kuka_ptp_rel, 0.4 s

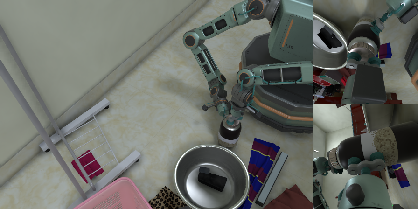R joints 24 52 85 106 -49 -10 131, 423 -152 117, 75 66 1, 1 1 -100, 0. L joints 105 -18 59 83 56 -17 -100, 452 -115 196, 3 0 -100, -92 38 -3, 0. Torso joints 17. Camera 1214 97 1231, -48 -41 -77, -60 80 -5

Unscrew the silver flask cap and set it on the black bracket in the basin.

R: PTP_REL {A1 -0.03, A2 -0.02, A3 0.00, A4 -0.07, A5 -0.03, A6 -0.02, A7 0.03}
L: PTP_REL {A1 -1.81, A2 0.55, A3 2.34, A4 -0.82, A5 3.04, A6 1.71, A7 7.56}
